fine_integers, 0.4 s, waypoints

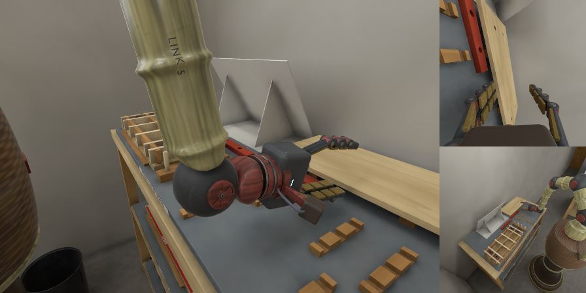R 612 -441 108, 95 -26 -20, 17 -15 97, 81. Base. Camera 184 -571 321, 64 67 -38, 71 -70 -3
61164,-44073,10780,15579,10704,9958,8070,0,0,0

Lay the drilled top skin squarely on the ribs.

61099,-44131,8963,14373,11261,9838,8071,3,4,1
